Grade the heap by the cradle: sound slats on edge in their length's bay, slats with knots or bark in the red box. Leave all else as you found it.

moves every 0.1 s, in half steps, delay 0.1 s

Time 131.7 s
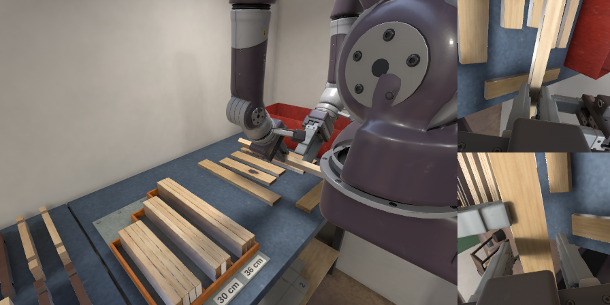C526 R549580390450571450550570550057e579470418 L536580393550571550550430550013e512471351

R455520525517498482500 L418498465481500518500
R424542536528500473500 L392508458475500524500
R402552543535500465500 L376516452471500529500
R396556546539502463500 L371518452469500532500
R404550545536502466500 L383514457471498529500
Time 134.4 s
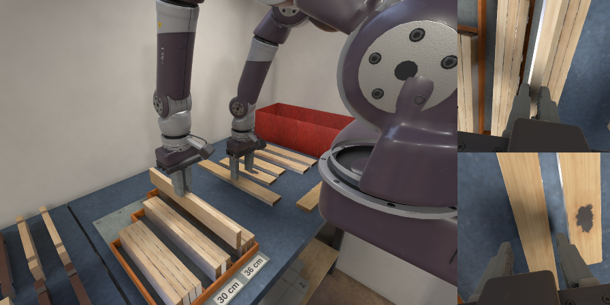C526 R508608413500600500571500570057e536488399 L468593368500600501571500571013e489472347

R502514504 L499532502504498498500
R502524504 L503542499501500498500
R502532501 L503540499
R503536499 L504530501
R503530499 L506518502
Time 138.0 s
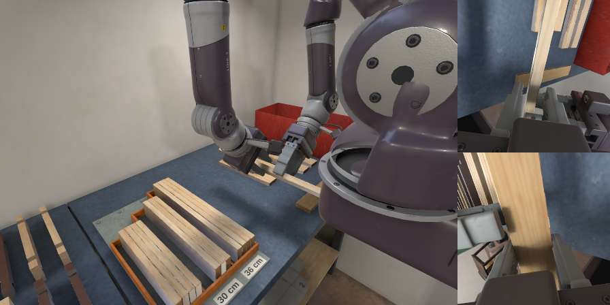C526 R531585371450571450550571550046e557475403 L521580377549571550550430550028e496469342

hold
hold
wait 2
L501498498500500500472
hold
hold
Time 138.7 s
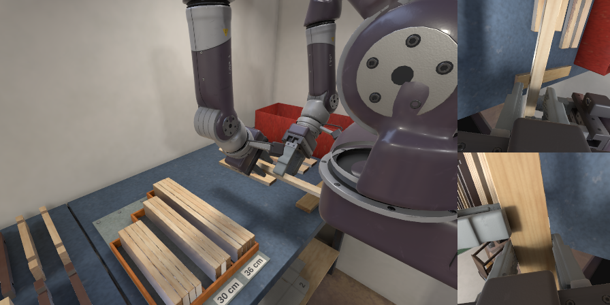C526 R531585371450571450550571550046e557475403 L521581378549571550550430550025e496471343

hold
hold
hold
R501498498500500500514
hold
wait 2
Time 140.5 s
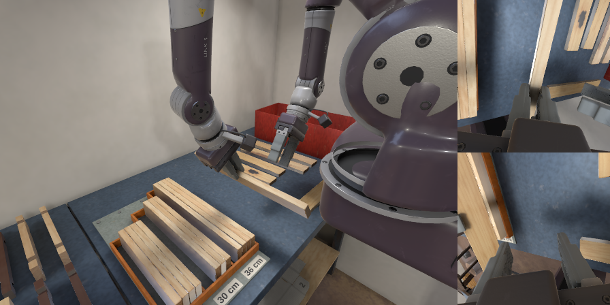C526 R531586393465586462560551562060e560468407 L500582372534588534562452562013e493465339

R467546605535498468500 L392518479467500536500
R472540594532498473500 L407516482472500532500
R475542586533500476500 L420518483475498527500
R475550582530500476500 L432526487479498525500
R482550564524500482500 L453530491485500516500
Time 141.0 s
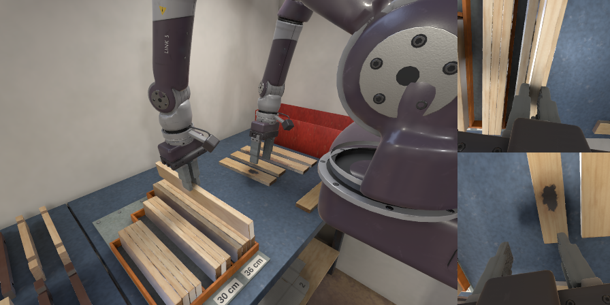C526 R523599420491599489567514573060e548477410 L473588367507599507570490571013e490467342

R490542537514500490500 L479526496
R500524512508500496500 L495514497498500503500
hold
R503500499 L504498498
hold
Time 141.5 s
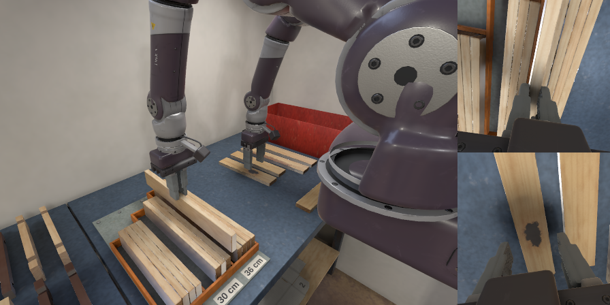C526 R520608429500600500568500574060e544487410 L466593366499600501570500571013e487472345

hold
R501500498 L500502500
R500502500 L500506500
R500510500500498500500 L500514500
R500520500 L502524501
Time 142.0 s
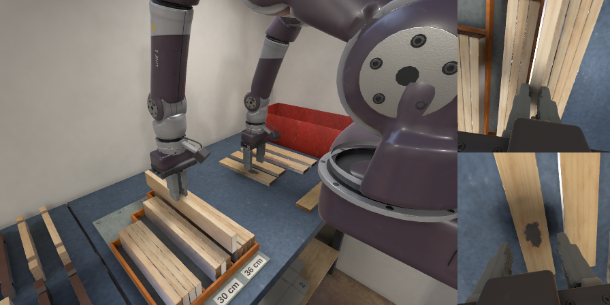C526 R520608429500600500568500574060e544487410 L466594366500600500570500571013e487473345

R501532498 L503528502
R500538500 L505524503
R503536499 L505516503
R503526499 L506512502
R503514499 L504514501
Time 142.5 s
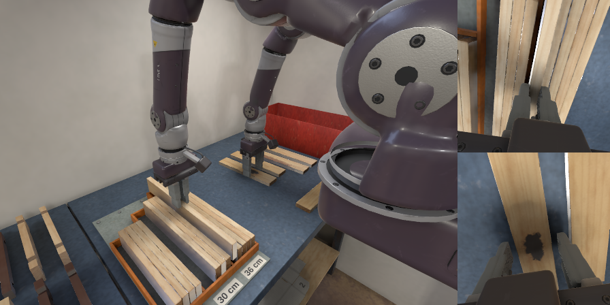C526 R519616429501600500567500574060e542495412 L466600367500600500570500571013e486478347

L503518499
L501516498
L501512498
L501506498
hold
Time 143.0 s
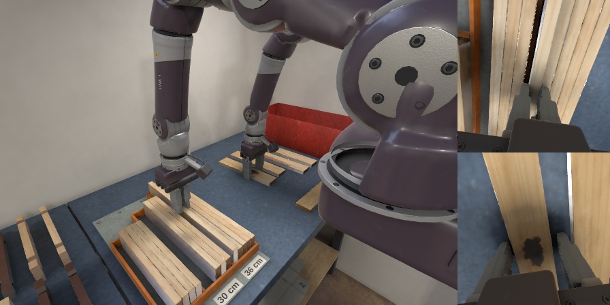C526 R519618429500600500567500574060e542497412 L467605367500600501570500571013e485482349

hold
R501498498500500500460 L503498499500500500515
R501498498500500500460
R501498498500500500460
R501498498500500500490
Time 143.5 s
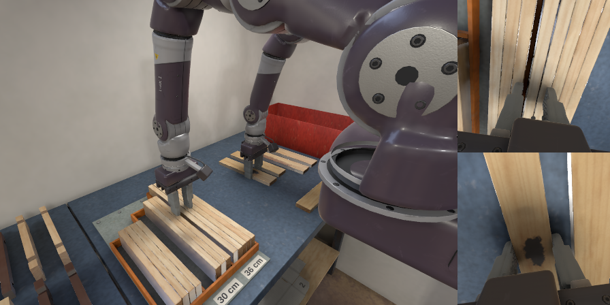C526 R519618429500600500567500574046e542497412 L467605367500600500570500571028e485482349

R501498498500500500490
R503490499500500500490 L501494498
R503476499 L501486498
R506454502 L501470498
R510432507 L504456498
R530420520 L503454499
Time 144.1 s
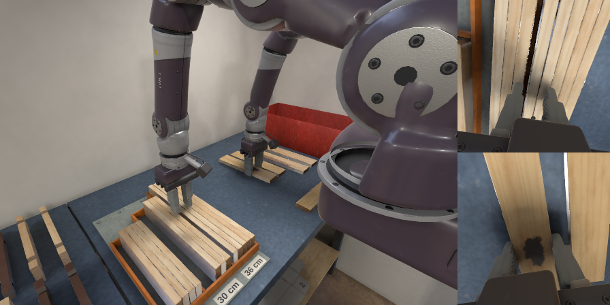C526 R519614429500600500567500574046e543492411 L466603367500600501570500571028e485480348

R555422536 L503466499
R576430555500502500500 L503480499
R590434566 L503490499
R597436571
R602438571501502498500
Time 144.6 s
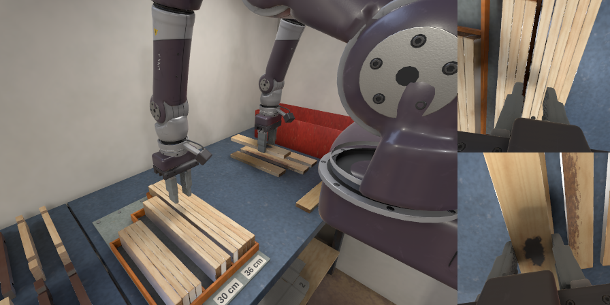C526 R534595440499600500568500574046e556475417 L467595367500600501570500571028e487474346

R602438571
R602438571501502498500
R603444572499502497500
R605456574
R607470577501502498500
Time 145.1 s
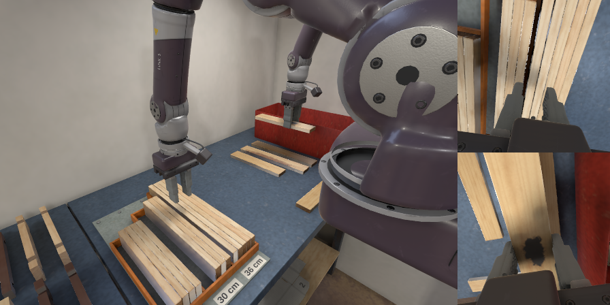C526 R559580458499600500569501573046e576464423 L467595367500600500570500571028e487474346

R610484580501504498500
R610492580
R609498578
R591520565
R569548548503502499500
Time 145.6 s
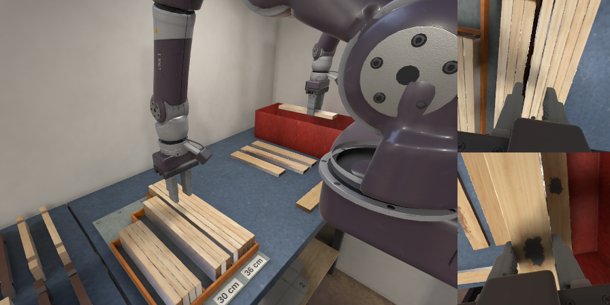C526 R586576479499600499570501571046e594467432 L467595367500600500570500571028e487474346

R542582527
R517606511
R504606501501500498500
R499590497
R499560497
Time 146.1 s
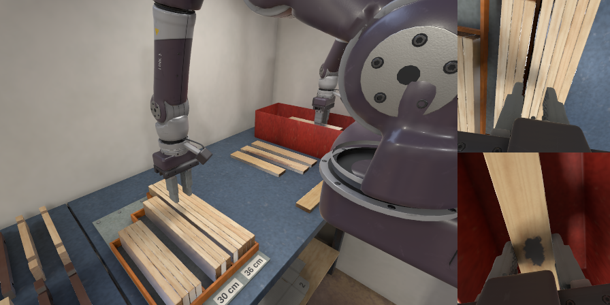C526 R596597486500600499571501571046e600486441 L467595367499600500570500571028e487474346

R499534497
R499514497
hold
R499500497
hold
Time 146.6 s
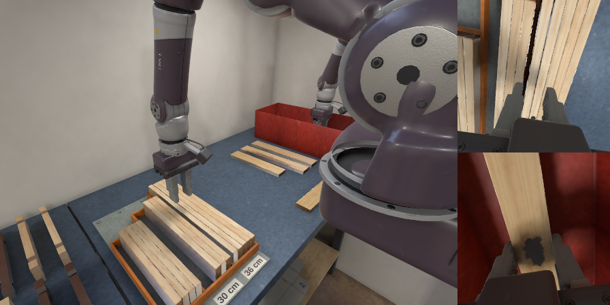C526 R596606486500600500571500571046e599493443 L467595367499600500570500571028e487474346

hold
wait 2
R499496494 L498500496
L496500495
R498496496
L501498496
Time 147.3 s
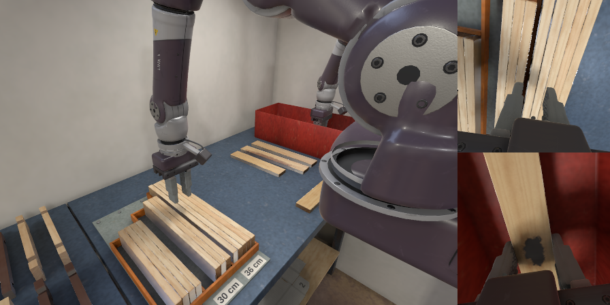C526 R596606485500600500571500571046e599493443 L466595367500600500570500571028e487474346

hold
R499496497500500500514
hold
hold
hold
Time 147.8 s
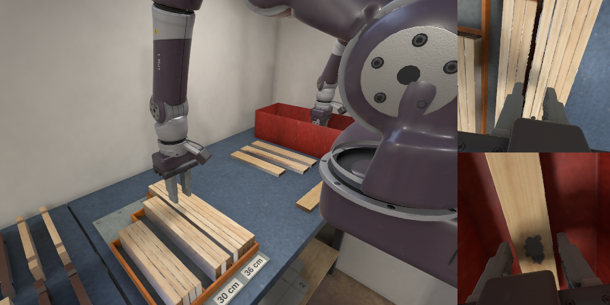C526 R596606485500600500571500571060e599493443 L467595367499600500570500571028e487474346

R501496498
R502486497
R501470496
R499440497
R498414496 L499498497
R493396493
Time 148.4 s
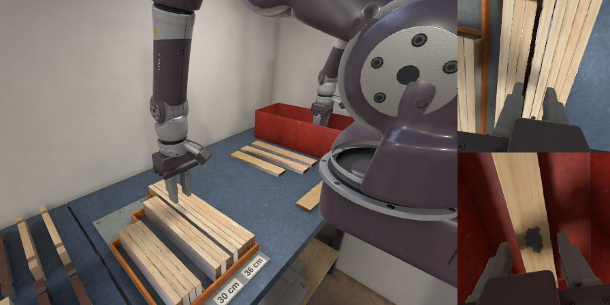C526 R596598486500600500571500571060e599488441 L467595367500600500570500571028e487474346

R482394483500500500500
R459416468
R432444451
R409472438
R395490431
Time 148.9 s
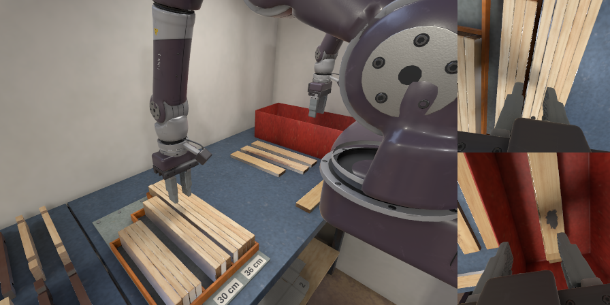C526 R585577478500600501571499571060e595469433 L467595367499600500570500571028e487474346

R391500426499498502500
R392506424
R397520428
R400536430
R406556436499498502500
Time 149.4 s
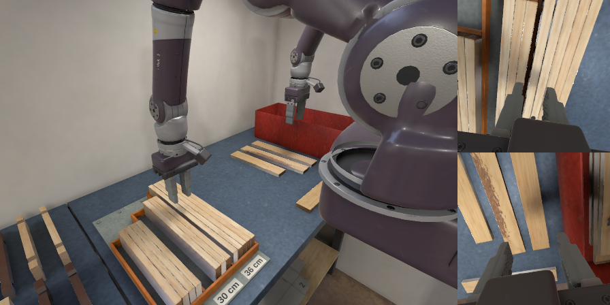C526 R559580461500600501570499571060e578465424 L466595367499600500570500571028e487474346

R408570440
R411576439
R417576441
R432574451
R449566464
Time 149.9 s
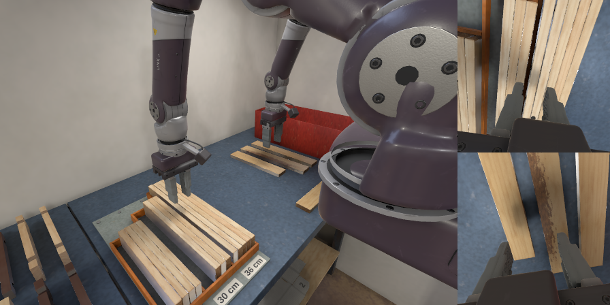C526 R536598446501600500570499572060e559477421 L466595367500600500570500571028e487474346

R471550479
R490532489
R499516494
hold
hold
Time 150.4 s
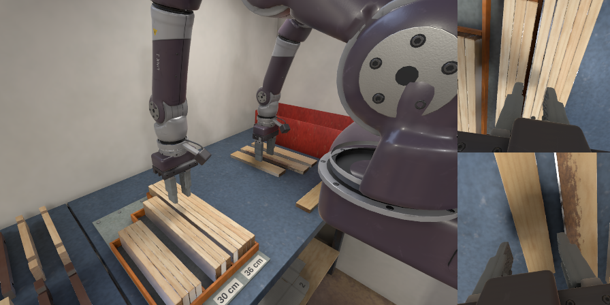C526 R531607443500600500570500572060e553487420 L466595367500600500570500571028e487474346

hold
hold
hold
R502500501
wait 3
R500500500
R500504500500498500500
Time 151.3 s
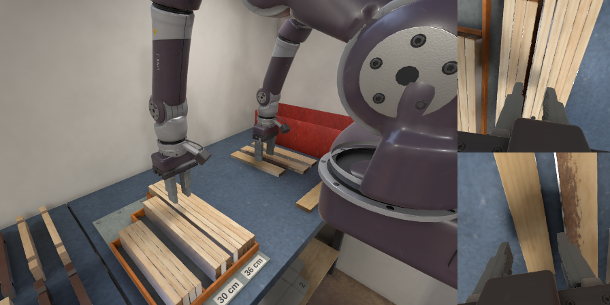C526 R531608443500600500570500572060e553488420 L466595367500600500570500571028e487474346

R500514500
R500524500
R500534500
R501536498
R501530498
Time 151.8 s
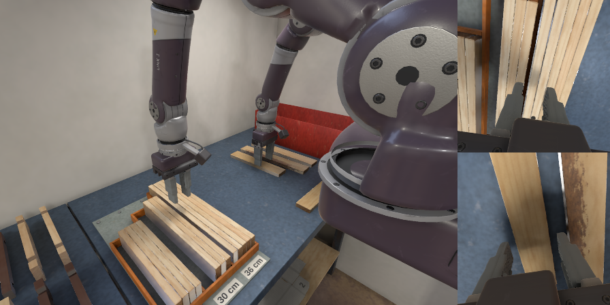C526 R530614443500600500569500573060e552493421 L466595367500600500570500571028e487474346

R501520498
R501510498
hold
hold
hold
R501498498500500500460
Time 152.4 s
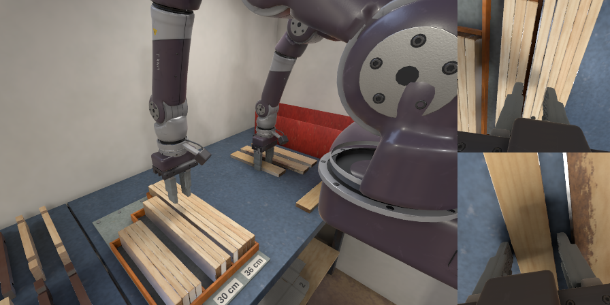C526 R530618443500600500569500573060e551497421 L466595367500600500570500571028e487474346

R501498498500500500460
R501498498500500500460
R503498499500500500490
R503490499500500500490 L504498498
R501478498500500500490 L508494498504500498500
R501460496499500502500 L524486499508500491500
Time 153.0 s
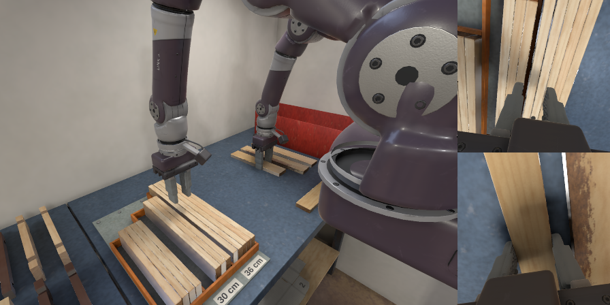C526 R530617443500600500569500572046e551497421 L467595367500600501570500571028e487474346

R502438487498500503500 L545474501514500485500
R502430463493500507500 L565464502521500478500
R502436432486500515500 L580456502528500473500
R501448400477500521500 L586450504531500470500
R501456379472500525500 L586448504531502470500
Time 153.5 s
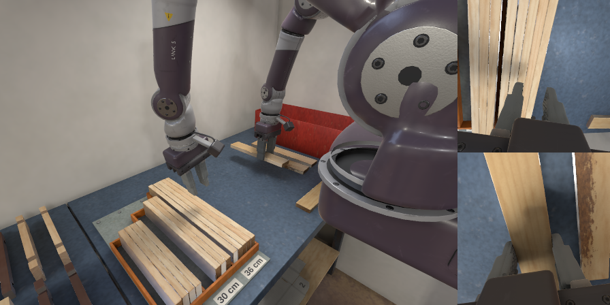C526 R530602434492600494569510572046e554483418 L481587367517597517568476569028e489467341

R502464370470500528500e515464477 L586450504531502470500
R502464362468500531500e519476472 L588448505531500468500e504490483
R501464360466500533500 L588448505531500468500
R502462358466500533500 L588450505530500469500
R503460361468500531500 L580464509526500474500
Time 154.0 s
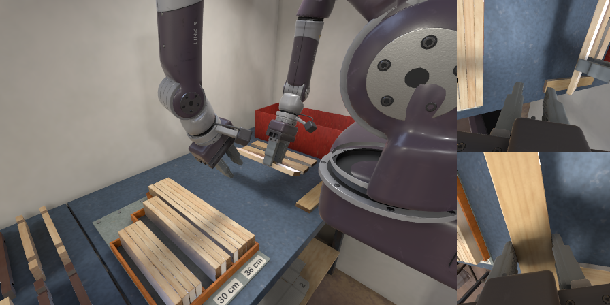C526 R530593400468590469562545564046e559473410 L503575369540582541558443558028e492460334

R503460368469500530500 L568488516520502480500
R502466387472500525500 L555510522513502487500
R502476420479500517500 L542528527
R503486452487500513500 L535536527
R503494478 L530534524
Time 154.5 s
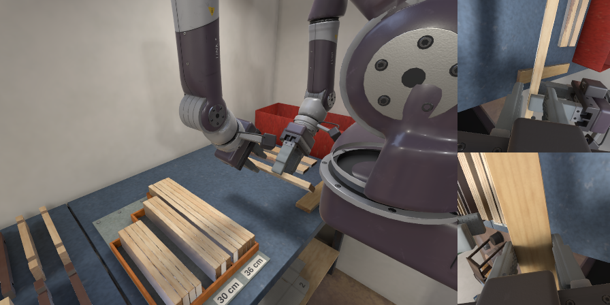C526 R531585373452573451551569552046e560474401 L517576374549571550550430550028e493465338

R503496492 L522524517
L515514510
L508508505
hold
L503500499
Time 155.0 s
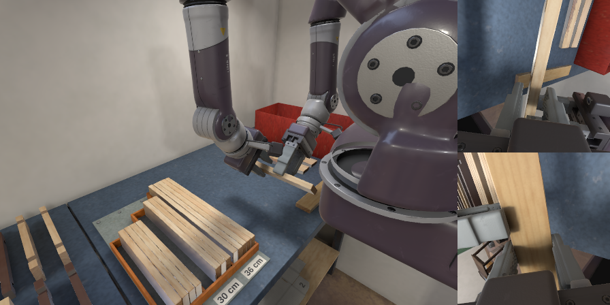C526 R531584371450571450550571550046e560474401 L521581377550571550550429550028e495470344

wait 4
L503498499
hold
hold
hold
L501500498500500500472
hold
hold
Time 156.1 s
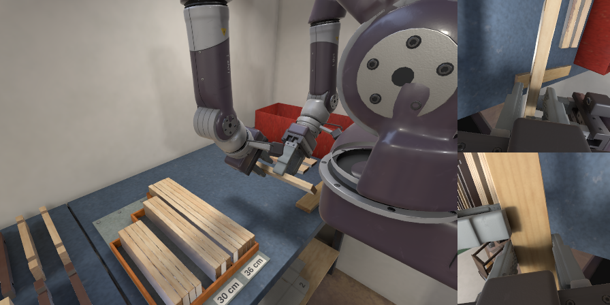C526 R531585371450571450550571550046e560474401 L521581378550571550550429550025e495471344

hold
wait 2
R501498498500500500512 L501498498500500500500
hold
hold
L503498499
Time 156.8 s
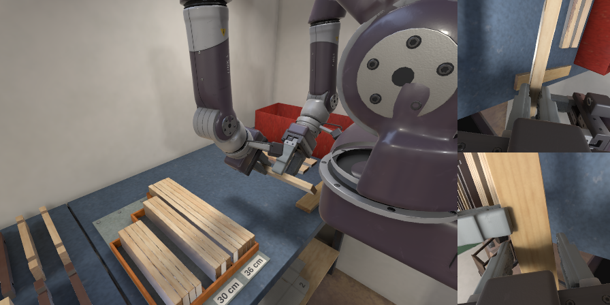C526 R531584371450571450550571550058e560474400 L521581378550571550550429550013e495471344

R504496501
R510488507
R518480519501500498500 L499496497
R527476539505500496500 L494494491
R532486564508500491500e521480516 L479492481495500504500e498488475
R529504591515498484500e526480536 L455492463492500509500
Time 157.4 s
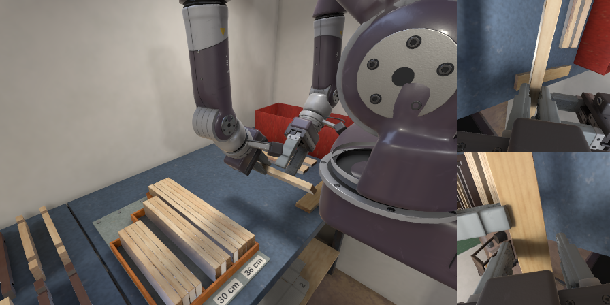C526 R534581375451572451551569551058e564470403 L521580377550571550550429550013e494470344

R526522610521498478500 L428496446486500515500
R521534624526498474500 L405506430480500520500
R519542627529498471500 L392514424474500526500
R520542630530500472500 L388516419472500527500
R523542630532500473500 L388516419472500527500
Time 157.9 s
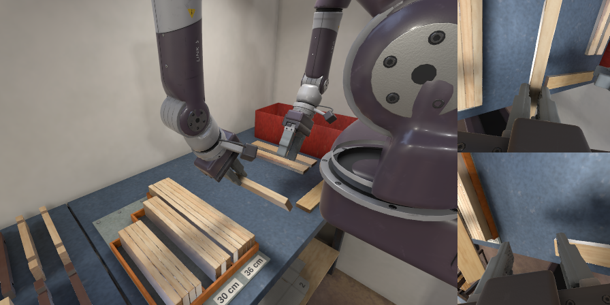C526 R540587403467587464560549563058e568468413 L501581363539583540559444559013e488465332

R524540631530498472500 L388516419472500527500
R522540631530498472500 L388514419472500527500
R522540631532500473500 L388514419472500527500
R519542617530500476500 L388514419472498527500
R517544595525500480500 L388514422474498528500
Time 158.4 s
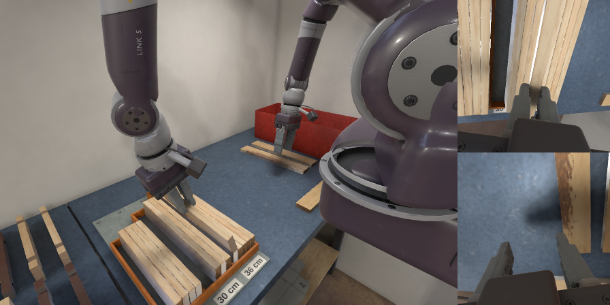C526 R546598437489599487567517572058e566476423 L472585343519596519568473568013e481463322

R512542565517500485500 L400518430476500525500
R507534533510500492500 L424524445481500521500
R504522512 L450528463486500515500
R503510502 L474524481
L493516493
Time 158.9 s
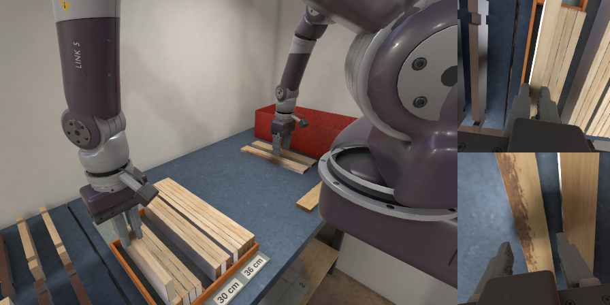C526 R548607452500600499568501574058e564486428 L450591328501600502571498571013e474468318

L501508498
hold
hold
hold
R500502500 L502500501
R497506501 L503502502
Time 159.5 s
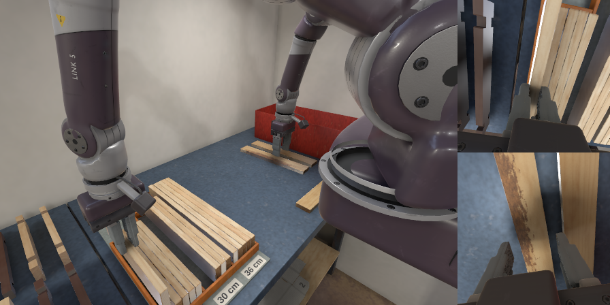C526 R548607452500600500568500574058e564486428 L449594327500600501571500571013e473471318

R497514501 L503510502
R498524499 L503516502
R500534500 L503524502
R500538500 L503526502
R501532498 L506522502
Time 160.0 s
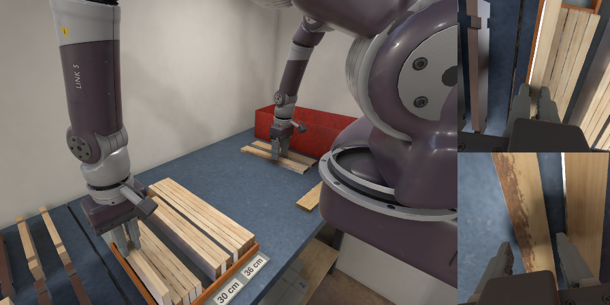C526 R547613452500600500568500574058e563491429 L449597328500600501571500571013e472474319

R502522497 L506516502
R503510499 L503516499
L503518499
L503518499
L501512498
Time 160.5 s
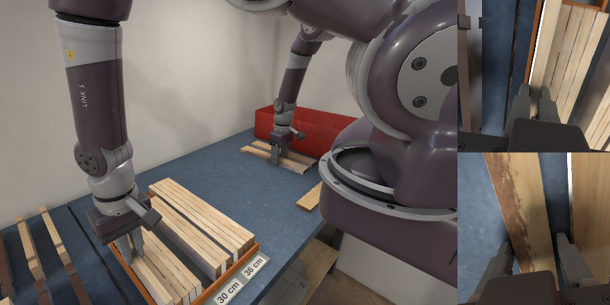C526 R547618452500600500568500574058e562496430 L450603328500600501571500571013e470479320

hold
hold
hold
hold
R501498498500498500460 L503498499500500500515
R501498498500498500460
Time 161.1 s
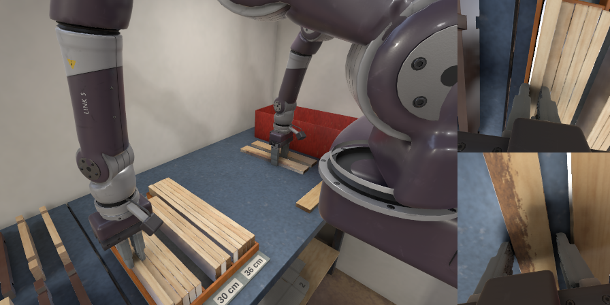C526 R547618452500600500568500574058e562496430 L450605328500600501571500571013e469480320

R501498498500500500460
R503498499500500500490
R503496499500500500490
R503486499500500500490 L501490498
R501470498 L501480498
